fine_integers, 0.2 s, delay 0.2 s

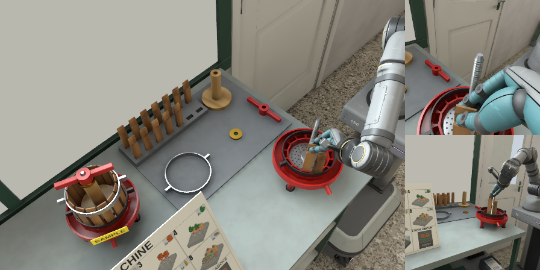R 456 -35 209, 25 -53 -81, -93 -36 -6, 2, tips 13 31 105, 20 44 106, 5 47 105. Base. Camera 1016 195 1024, -37 -46 -80, -73 69 -6
45608,-3476,20913,22388,-15711,7677,152,1280,3109,10497,2026,4364,10603,545,4678,10477,0,0,0

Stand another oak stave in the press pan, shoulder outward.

45885,-3191,19783,22408,-15704,7671,0,1580,4430,10072,1815,3550,10356,461,4267,10360,-12,-10,-1
